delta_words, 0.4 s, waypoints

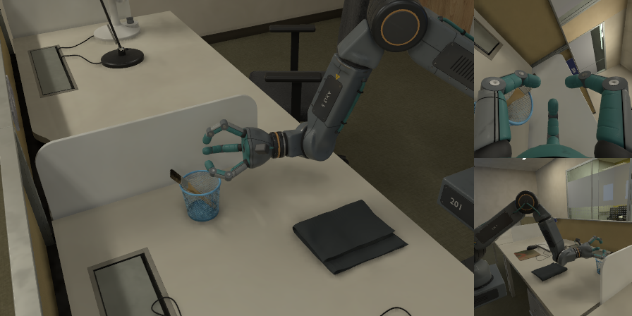R -96 590 876, -99 -3 -16, -13 -49 86, 42, tips 0 -29 133, 25 14 133, -25 15 132. Camera 758, -2 57 82, 100 4 0

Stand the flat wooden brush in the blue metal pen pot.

R right 42 up 58 away 7 close 1t500500500i500500500m500500500
